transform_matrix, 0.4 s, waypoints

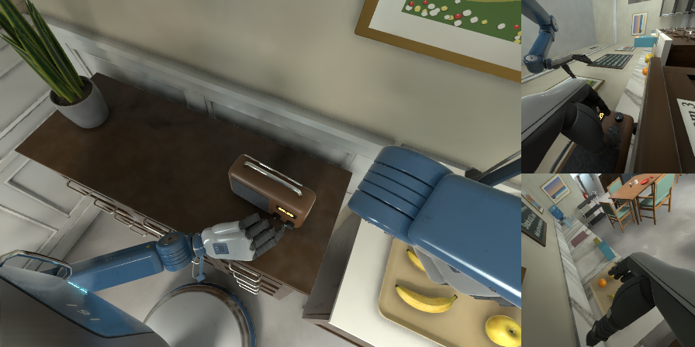R 533 -510 1382, 75 -41 -52, -63 -70 -34, 136, tips 21 -16 175, 30 148 177, 6 149 178, -18 150 173, -40 147 146. L 485 -161 1016, 84 -42 -34, 11 76 -64, 28, tips 22 -32 177, 22 -101 178, 9 -62 105, -14 -57 94, -30 -55 85. Camera 258 -222 1795, 42 18 -89, 42 -91 1
right matrix: 0.228 -0.625 0.746 0.533 -0.576 -0.705 -0.414 -0.510 0.785 -0.335 -0.521 1.382; gripper: 0.136; thumb: 0.021 -0.016 0.175; index: 0.030 0.148 0.177; middle: 0.006 0.149 0.178; ring: -0.018 0.150 0.173; little: -0.040 0.147 0.146
left matrix: -0.527 0.114 0.842 0.485 -0.500 0.760 -0.415 -0.161 -0.687 -0.640 -0.343 1.016; gripper: 0.028; thumb: 0.022 -0.032 0.177; index: 0.022 -0.101 0.178; middle: 0.009 -0.062 0.105; ring: -0.014 -0.057 0.094; little: -0.030 -0.055 0.085

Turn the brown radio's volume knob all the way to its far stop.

right matrix: 0.227 -0.625 0.747 0.532 -0.575 -0.705 -0.415 -0.510 0.786 -0.336 -0.519 1.383
left matrix: -0.541 0.136 0.830 0.505 -0.489 0.752 -0.442 -0.156 -0.684 -0.645 -0.341 1.012; gripper: 0.018; thumb: 0.022 -0.040 0.177; index: 0.022 -0.094 0.178; middle: 0.009 -0.062 0.106; ring: -0.014 -0.057 0.093
